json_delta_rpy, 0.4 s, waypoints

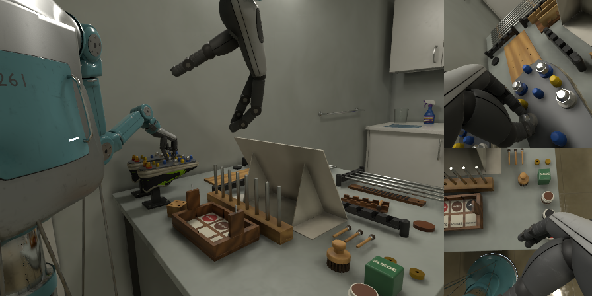R 412 -6 424, -72 23 -65, 69 19 -70, 96, tips 15 -12 123, 21 106 124, 4 106 125. L 106 646 184, -1 0 -100, -64 -77 0, 3, tips 16 -33 124, 16 -59 125, 7 -45 63. Base. Camera 482 -394 416, -13 97 -18, 99 13 -4

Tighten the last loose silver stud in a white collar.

{"right": {"position": {"x": 0.3, "y": 0.3, "z": -0.2}, "thumb": {"thumb_x": 0.0, "thumb_y": 0.1, "thumb_z": 0.0}, "index": {"index_x": 0.0, "index_y": -0.1, "index_z": 0.0}}, "left": {"position": {"x": 1.9, "y": 1.6, "z": 0.0}, "rotation": {"roll": -0.2, "pitch": -0.6, "yaw": -55.7}, "grip": 0.00, "thumb": {"thumb_x": 1.5, "thumb_y": -20.6, "thumb_z": -7.0}, "index": {"index_x": 3.3, "index_y": 18.9, "index_z": -7.5}, "middle": {"middle_x": 0.0, "middle_y": 0.0, "middle_z": -0.2}}, "base": {"forward": -0.1, "left": -0.1, "turn_left": 0.0}}
